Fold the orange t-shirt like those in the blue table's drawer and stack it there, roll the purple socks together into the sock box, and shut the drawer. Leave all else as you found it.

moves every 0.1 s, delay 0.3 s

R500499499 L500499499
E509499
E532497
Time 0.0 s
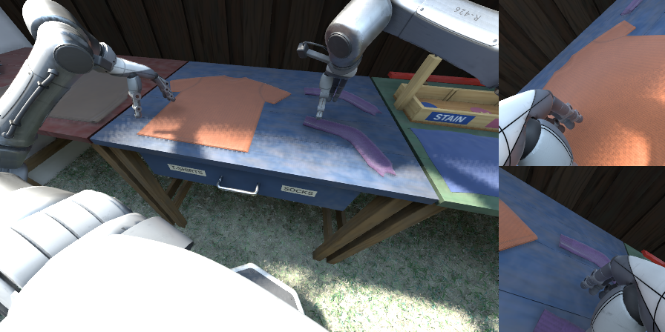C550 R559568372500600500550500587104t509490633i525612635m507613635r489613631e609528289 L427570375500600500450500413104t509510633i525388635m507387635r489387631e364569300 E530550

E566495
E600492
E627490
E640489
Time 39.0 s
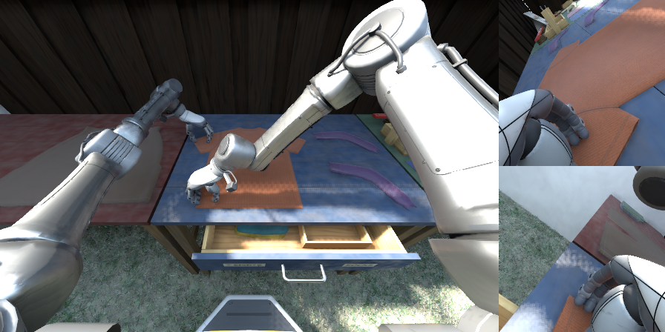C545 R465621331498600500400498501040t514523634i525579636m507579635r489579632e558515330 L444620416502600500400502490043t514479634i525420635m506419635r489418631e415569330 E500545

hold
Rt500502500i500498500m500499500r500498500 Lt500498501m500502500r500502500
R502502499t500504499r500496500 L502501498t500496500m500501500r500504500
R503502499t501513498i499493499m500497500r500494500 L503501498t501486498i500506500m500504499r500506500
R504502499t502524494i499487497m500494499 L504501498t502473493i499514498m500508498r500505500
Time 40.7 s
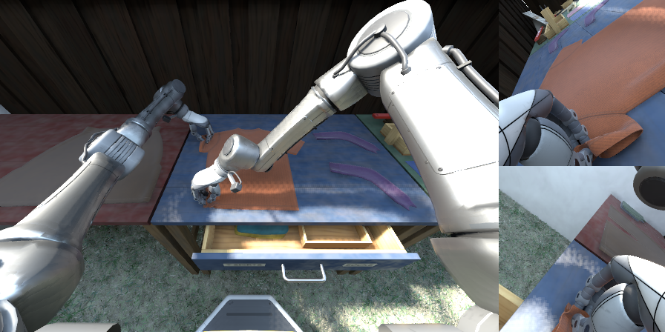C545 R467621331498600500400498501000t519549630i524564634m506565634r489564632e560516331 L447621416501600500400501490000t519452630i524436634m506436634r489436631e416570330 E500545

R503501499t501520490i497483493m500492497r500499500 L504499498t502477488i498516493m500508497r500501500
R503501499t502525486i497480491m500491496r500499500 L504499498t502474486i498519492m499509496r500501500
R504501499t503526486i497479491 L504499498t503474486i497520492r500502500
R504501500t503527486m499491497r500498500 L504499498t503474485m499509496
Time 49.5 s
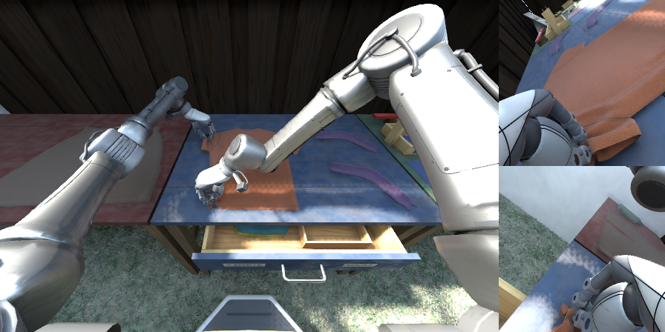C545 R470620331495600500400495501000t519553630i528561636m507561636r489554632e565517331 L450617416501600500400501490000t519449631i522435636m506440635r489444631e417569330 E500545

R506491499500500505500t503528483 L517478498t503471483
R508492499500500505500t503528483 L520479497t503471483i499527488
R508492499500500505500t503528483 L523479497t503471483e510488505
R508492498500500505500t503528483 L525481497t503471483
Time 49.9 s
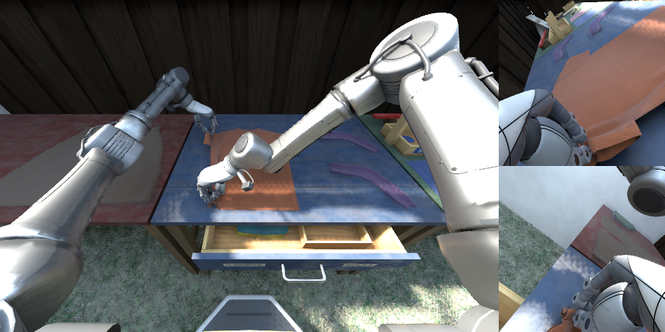C545 R471617331489599500401489501000t519553630i528561636m507561636r489554631e572519331 L455609416501600500400501490000t519449631i522435636m506440635r489444631e417567331 E500545

R509493498500500506500t503528483 L527483498t503471483m500512494r500501500
R510494499500500506500t503528483 L530486498500500499500t503471483
R511495499500500506500t503528483 L532489498t503471483m499513494
R510495499500500506500t503528483 L532493497t503471483
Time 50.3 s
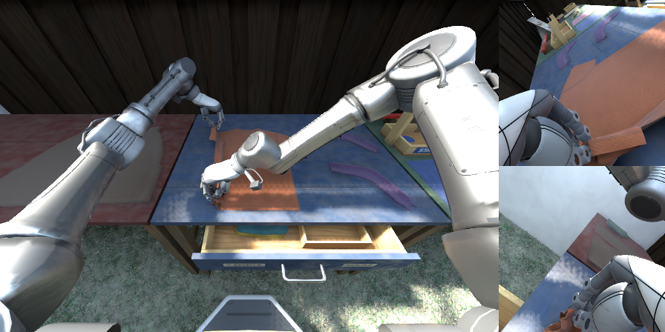C545 R474614331482598501402482500000t519553630i528561636m507561636r489554631e580523330 L464601416501600500400501490000t519448631i527437636m506440635r489444631e419563332 E500545

R510497499499500506500t503528483 L532496497t503471483
R510499499500500505500t503528483 L532500497t503471483
R510500498500500505500t503528483 L531503497t503471483
R510501498500500506500t503528483 L528506497t503471483
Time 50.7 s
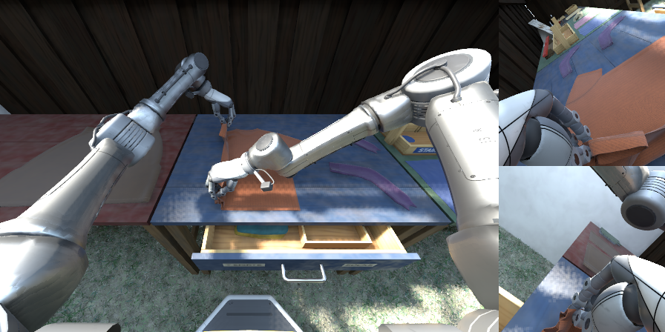C545 R478612331474597501403474501000t519553630i528561636m507561636r489554631e591530329 L477597415502600500400502490000t519448631i527437636m505440635r489445631e425561334 E500545

R509502499500500506500t503528483 L527510497t503471483
R508503499500500505500t503528483 L524512498t503471483
R506504499500500505500t503528483 L521514498t503471483
R505504499499500505500t503528483 L518515498t503471483
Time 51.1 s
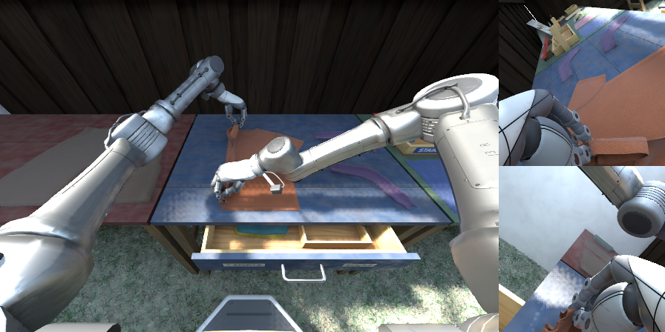C545 R482612331466594501406466501000t519553630i528561636m507561636r489554631e600538326 L489599415502600500400502490000t519448631i527437636m505440635r489445631e432562335 E500545

R505505499499500505500t503528483 L515517498t503471483
R504505499500500505500t503528483 L512517497t503471483
R503505499501500504500t503528483 L508517498t503471483
R502505499500500504500t503528483 L507516498t503471483
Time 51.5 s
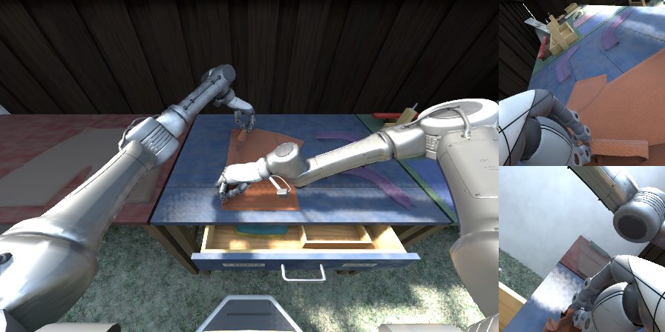C545 R484614331460592500408460501000t519553630i528561636m507561636r489554631e607548323 L498606415502600500400502490000t519448631i527437636m505440635r489445631e439564335 E500545

R502506499500500504500t503528483 L504515498t503471483
R501505499500500503500t503528483 L502513498t503471483
R500502499t503528483 Lt503471483
Rt503528483 L500501497t503471483
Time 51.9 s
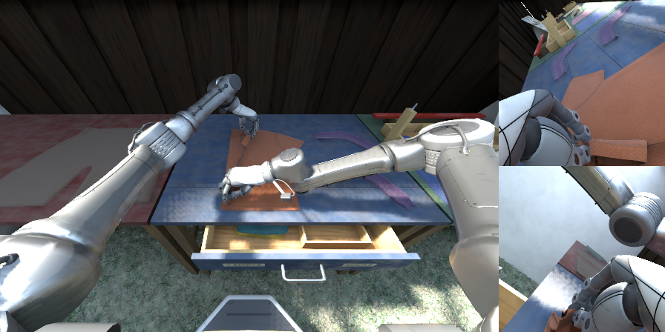C545 R485616331454589500411454501000t519553630i528561636m507561636r489554631e611557320 L502613415502600500400502490000t519448631i527437636m505440635r489445631e443567335 E500545

Rt503528483 Lt503471483
Rt503528483 Lt503471483
Rt503528483 Lt503471483
Rt503528483 L499498498t503471483
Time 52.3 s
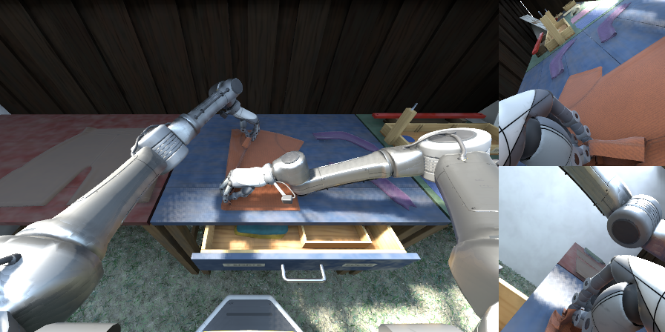C545 R485617331453588500412453501000t519553630i528561636m507561636r489554631e613561319 L502616415502600500400502490000t519448631i527437636m505440635r489445631e444569334 E500545

R498499499t503528483 L498498498t503471483
R497499498t503528483 L497498498t503471483
Rt503528483 Lt503471483
Rt503528483 Lt503471483
Rt503528483 L499499497t503471483
Rt503528483 Lt503471483
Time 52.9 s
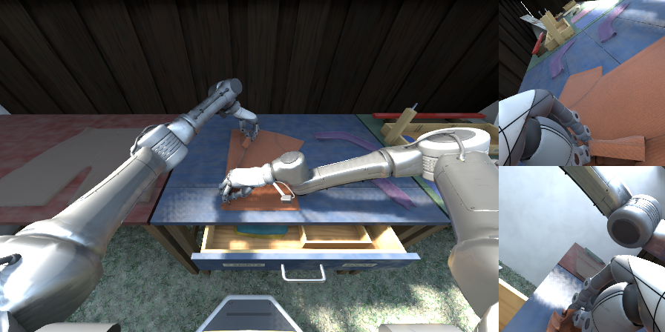C545 R485617331453588500412453501000t519553630i528561636m507561636r489554631e612561319 L502616415502600500401502490000t519448631i527437636m505440635r489445631e444569334 E500545

R500500499t503526485i493476489m498487493 Lt503473485i494523490m501512494
R501500499t500513494i494484494m499492496r500503500 L501499498t501486494i496516494m501507497r500497500
R503500499t498494502i497495498m499498499r500507500 L503500498t498505501i496504498m501500499r500493500
R503500499t497485504i499502499m501503500r500509500 L503500498t497514503i494496500m500497499r500491500
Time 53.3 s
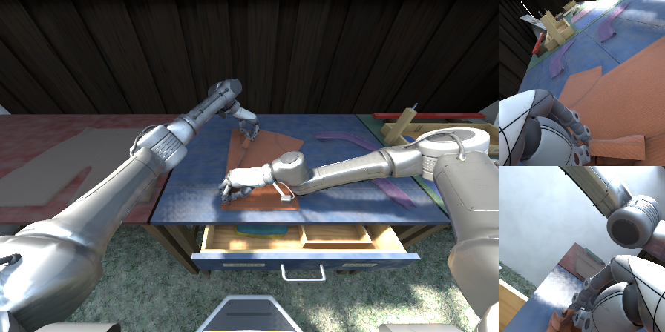C545 R485617330453588500412453501000t519553630i528561636m507561636r489554631e612561319 L502616415502600500401502490000t519448631i527437636m505440635r489445631e444569334 E500545

R503500499i499499498m500501499r500506500 L502500498t497514503i496500499m501499499r500495500
R502500499t497484502i499503498m500505499r500506500 L502499498t497515503i497496500m501495500r500495500
R502500499t499495501i500501500m500501500r500502500 L502499498t499506501i499497500m500497500
R503500499t499496500i500505501m500504500r500505500 L502500498t499505500i500494500m500494500r500494500
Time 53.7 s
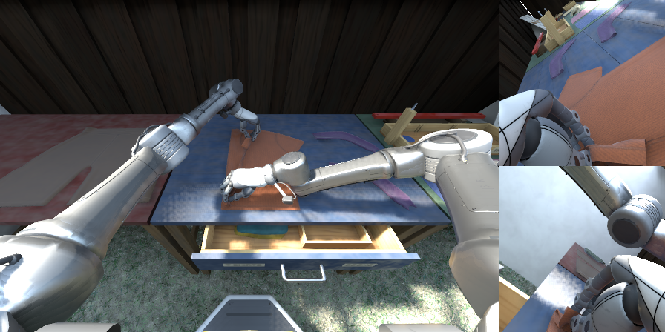C545 R486617330453588500412453501000t518547632i525562636m506561636r489559631e613561318 L503616415502600500400502490000t518454632i526438635m506439635r489439631e445569334 E500545

R503499499i500503501 L502500498t500500499i501498500m500498500r500497500
R502499499t499496499i500506500m500506500r500506500 L503500498t499503500i500495501m500495501r500495500
R502500499t500499500i500501500m500502500r500501500 L503500498t500502500i500498500m500498500r500498500
R502500499t500497500i500504500m500504500r500504500 L502500498t499505500i500494500m500495500r500495500
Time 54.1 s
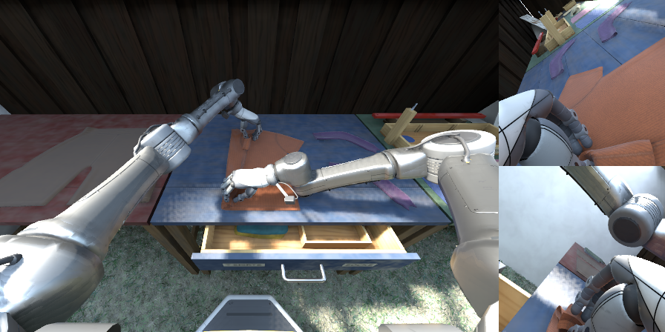C545 R487617331453588500412453501014t516535635i525565635m506565635r489566631e614561318 L504617415502600500401502490017t516467634i525433635m507433635r489433631e446568334 E500545

R503500499i500502500m500502500r500502500 L502500498t500502500i500498500m500498500r500498500
R503500499t499495500i500506500m500505500r500506500 L502499498t499505500i500495500m500495500r500495500
R503498499t500498500i500502500m500501500r500501500 L503497498t500502500i500498500m500498500r500498500
R505494500500500498500t499496500i500504500m500504500r500504500 L504493497t499505500i500495500m500495500r500495500
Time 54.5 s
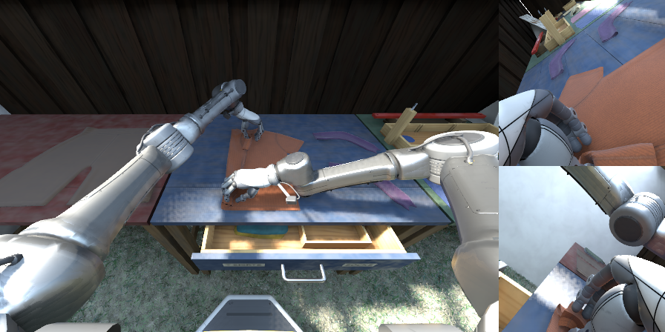C545 R488618330453588500412453501021t515532634i525569635m506569635r489570631e615561317 L505617415502600500400502490025t515470634i525429635m507429635r489429631e448568334 E500545

R507489500500500497500t499494500i500506500m500506500r500506500 L505488497t499505500i500495500m500495500r500495500
R509486500500500496500t499493500i500507500m500507500r500507500 L505484497
R510484500500500496500m500505500 L507482497
R512483500500500495500 L508482497
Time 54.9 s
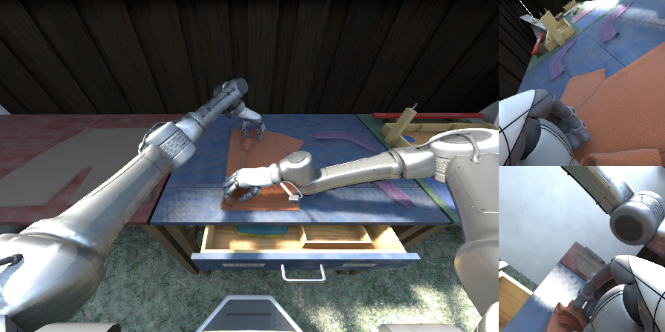C545 R491616331454589500411454501029t515528634i525573635m506573635r489574631e616560316 L507616415502600500401502490033t515474634i525425635m507425635r489424631e450567334 E500545

R512483500500500495500 L508482497
R511483501500500495500 L507482497
R510485501500499495500 L506484497
R508487500500499496500 L505485497
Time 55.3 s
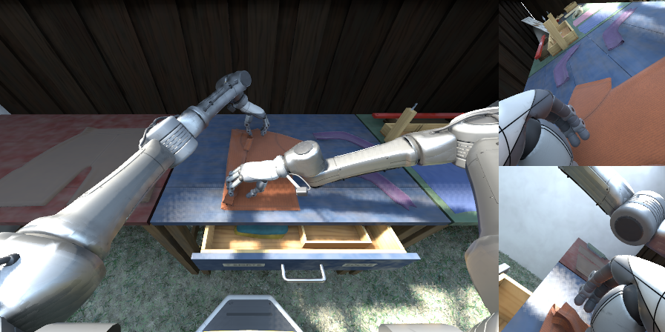C545 R495611331459591500409459501041t514522634i525579635m506579635r489580631e618548316 L510610415502600500400502490039t514477634i525421635m507421635r489421631e452563335 E500545

R506490499500500497500 L503489497
hold
hold
hold
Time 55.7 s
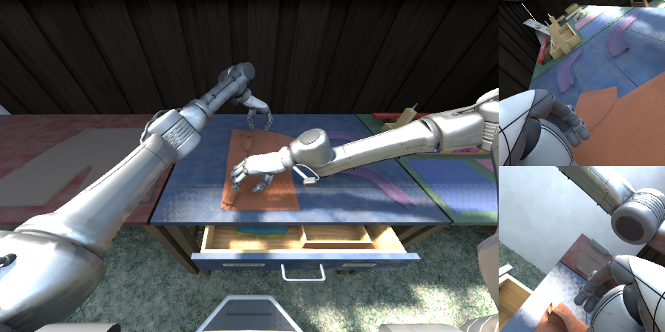C545 R500605331465593500407465500042t514522634i525580635m506580635r489580631e618535314 L513603415502600500400502490039t514477634i525421635m507421635r489421631e454559335 E500545

hold
hold
R499499499
L498499496
hold
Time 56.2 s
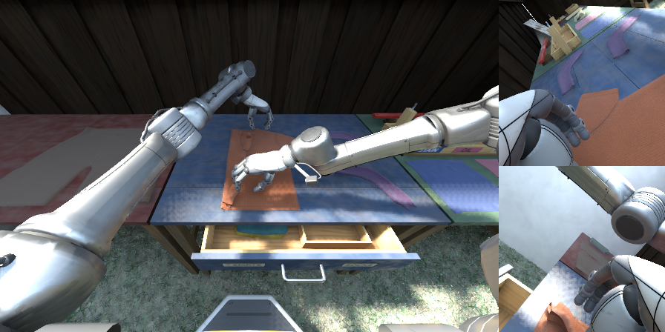C545 R501604332465594500406465501042t514522634i525580635m506580635r489580631e619533314 L514602415502600500400502490039t514477634i525421635m507421635r489421631e455558335 E500545

hold
hold
R488500499500500494500 L492501495501500497500t500501500i500499500m500499500r500499500e484507501
R477502499500500488500t499496500i500504500m500504500r500504500 L484504492501500494500t499504500i500496500m500496500r500496500
R469503499500500485500t499493500i500507500m500507500r500507500 L477506491501500492500t499508500i500492500m500492500r500492500
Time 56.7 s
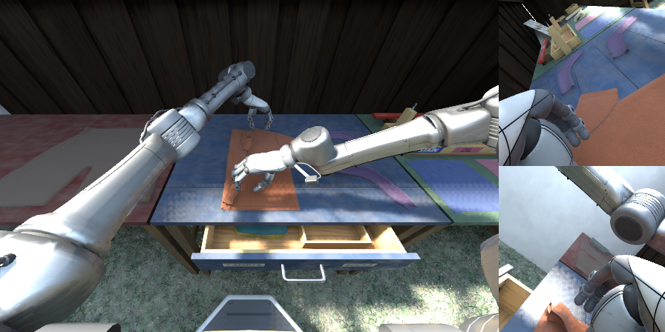C545 R500604332465594500406465501042t514522634i525580635m506580635r489580631e618533314 L514602415502600500400502490039t514477634i525421635m507421635r489421631e454559335 E500545

R470503498500500485500t498490500i500510500m500510500r500510500 L477506491500500492500t498510500i500490500m500490500r500490500
R473502498500500485500t498489499i500511500m500511500r500511500 L481505491500500493500t499508500i500492500m500492500r500492500
R475502498501500485500 L484506491500500493500t499505500r500495500
R482506498501500488500i500504500 L488508493
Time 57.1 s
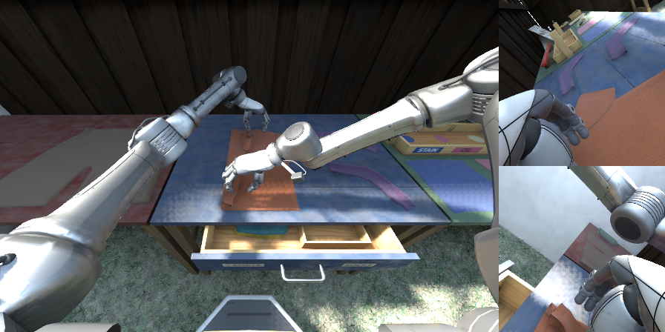C545 R494606332478598500402478501048t513519634i525583635m506583635r489583631e604521321 L509604413508600501401508490047t513481634i525418635m507417635r489417631e442566335 E500545

R489510499501500490500 L491511496500500498500
R494513499501500492500 L496512497
R495514498501500492500 L497512497
R494514497500500492500 L496512497
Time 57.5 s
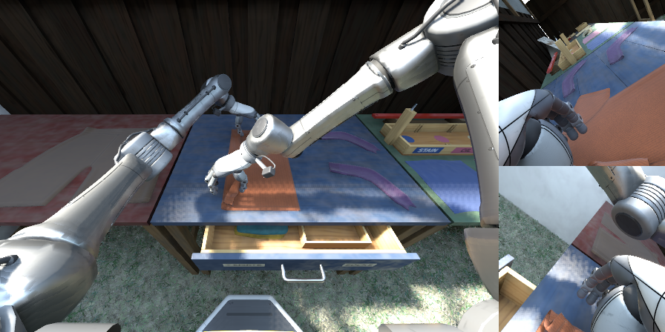C545 R485607331496600500400496501068t512509634i525593636m507593635r489594631e578504324 L503607411517599502402517490062t512488634i525410635m507410635r489409631e432574332 E500545

R494513498500500492500 L496512497
R498510498 L499511498
R503508499 L503510498
R509504499 L508506498
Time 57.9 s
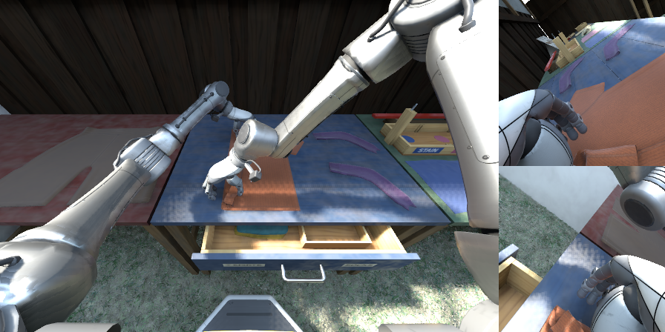C545 R482614331509600500400510501070t512508634i525594636m507594635r489594631e563500324 L500613410517598502402517490063t512489634i525410635m507410635r489409631e431577331 E500545

R512501499 L511502498
R513499499 L512499498
R512499499 L511499499
R512499499 L512499499
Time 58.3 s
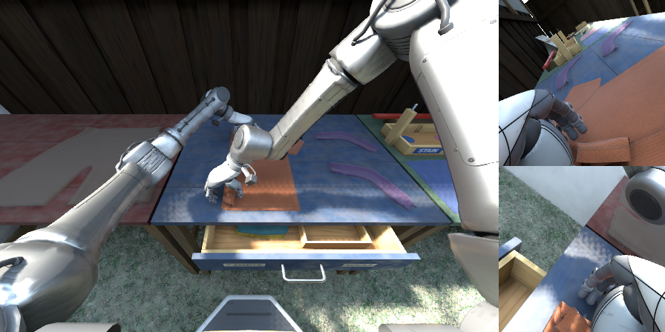C545 R483617331514599500401514501070t512508634i525594636m507594635r489594631e560500324 L501617410518598502402518490063t512489634i525410635m507410635r489409631e432580331 E500545

R512500499 L512498499
R513500499 L512498498
R512499498 L512498498
R512499499 L512499498
